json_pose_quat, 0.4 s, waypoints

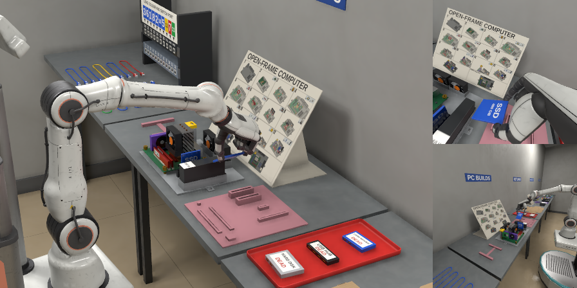R 625 50 962, 4 29 -96, 99 -12 1, 41, tips 21 24 176, 22 108 178, 9 64 89, -15 60 80, -31 60 72. Base. Camera -474 -1521 1888, 50 76 -42, 84 -55 0
{"arm": {"position": [0.625, 0.050, 0.962], "rotation": [0.095, -0.740, -0.656, -0.113], "gripper": 0.041, "thumb": [0.021, 0.024, 0.176], "index": [0.022, 0.108, 0.178], "middle": [0.009, 0.064, 0.089], "ring": [-0.015, 0.060, 0.080], "little": [-0.031, 0.060, 0.072]}, "base": [0.000, 0.000, 0.000]}

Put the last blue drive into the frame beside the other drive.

{"arm": {"position": [0.606, 0.137, 1.009], "rotation": [-0.054, -0.745, -0.662, 0.056], "gripper": 0.026, "thumb": [0.023, 0.050, 0.171], "index": [0.025, 0.082, 0.173], "ring": [-0.015, 0.061, 0.079], "little": [-0.030, 0.060, 0.072]}}
